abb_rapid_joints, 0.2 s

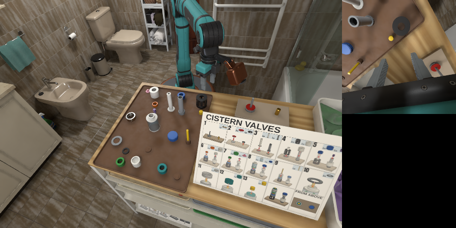R joints -1 2 86 0 92 -34, 676 11 194, 0 1 -100, -58 82 1, 51. Base. Camera 1304 -191 737, -67 2 -74, 15 98 -11
MoveAbsJ [-0.9,2.1,85.6,0.5,92.2,-34.3], vmax, fine, tool0;
g_MoveTo 50.5;
Set_base [0.0,0.0,0.0];

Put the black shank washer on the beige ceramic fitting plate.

MoveAbsJ [5.3,1.8,85.7,0.0,92.2,-38.9], vmax, fine, tool0;
Set_base [0.1,0.1,0.0];
